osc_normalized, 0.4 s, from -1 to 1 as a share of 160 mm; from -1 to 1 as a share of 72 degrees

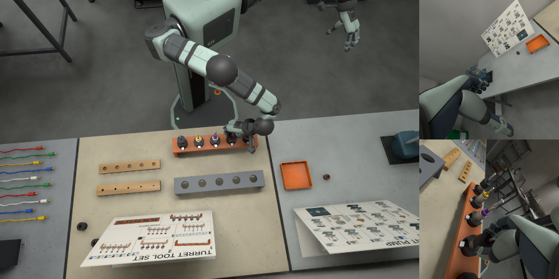R 436 -156 147, 0 0 -100, -90 -44 0, 27, tips 13 19 104, 20 58 105, 5 59 105, -9 36 47. L 429 346 354, 0 0 -100, -100 0 0, 81, tips 13 10 103, 18 -89 104, 3 -89 105, -11 -90 102. Base. Camera 664 -446 1087, -27 20 -94, 60 80 0

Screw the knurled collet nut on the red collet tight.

[0.000, 0.003, 0.000, -0.002, 0.003, -0.021, 0.30, -0.007, -0.106, 0.026, 0.007, 0.052, 0.013, 0.004, 0.071, 0.025, 0.000, 0.000, 0.000, 0.000, 0.000, 0.000, 0.000, 0.000, 0.000, -1.00, 0.000, 0.000, 0.000, 0.000, 0.000, 0.000, 0.000, 0.000, 0.000, 0.000, 0.000, 0.000, 0.000, 0.000, 0.000]
